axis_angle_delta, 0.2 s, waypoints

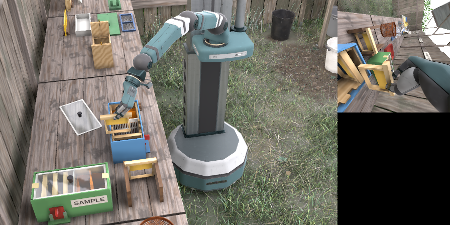R 664 -586 232, 1 -66 -75, 100 -6 6, 3, tips 16 34 124, 17 59 126, 7 45 63. Base. Camera 1926 -587 1222, -77 13 -62, 18 98 -1

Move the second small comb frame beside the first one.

position: 0.1 0.0 0.0; rotation: -0.46 0.55 -0.70 0.2; gripper: 0.0; thumb: 0.2 1.6 -0.5; index: 0.2 -1.6 -0.6; middle: 0.0 0.0 0.0
base: -4.2 0.0 0.2
